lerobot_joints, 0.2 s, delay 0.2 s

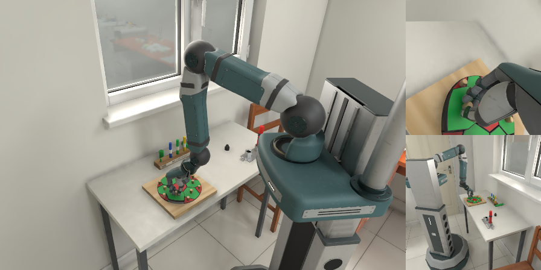R joints 38 67 122 -41 1, 391 -241 52, -5 6 -100, 77 -63 -8, 4, tips 15 35 124, 24 55 126, 7 54 126. Torso joints 791. Base. Camera 418 620 859, -13 -84 -52, -99 12 4
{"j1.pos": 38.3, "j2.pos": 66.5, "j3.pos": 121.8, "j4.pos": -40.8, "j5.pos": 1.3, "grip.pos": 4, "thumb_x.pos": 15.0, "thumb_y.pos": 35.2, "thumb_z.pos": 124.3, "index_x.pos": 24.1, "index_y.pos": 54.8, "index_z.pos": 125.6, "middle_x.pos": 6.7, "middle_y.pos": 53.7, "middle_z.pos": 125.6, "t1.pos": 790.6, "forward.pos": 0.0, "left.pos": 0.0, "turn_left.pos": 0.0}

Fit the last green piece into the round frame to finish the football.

{"j1.pos": 38.7, "j2.pos": 67.4, "j3.pos": 121.2, "j4.pos": -40.8, "j5.pos": 4.0, "grip.pos": 0, "thumb_x.pos": 17.0, "thumb_y.pos": 40.2, "thumb_z.pos": 123.3, "index_x.pos": 23.3, "index_y.pos": 51.8, "index_z.pos": 124.6, "middle_x.pos": 6.7, "middle_y.pos": 52.2, "middle_z.pos": 124.9, "t1.pos": 790.6, "forward.pos": -0.1, "left.pos": 0.0, "turn_left.pos": 0.0}
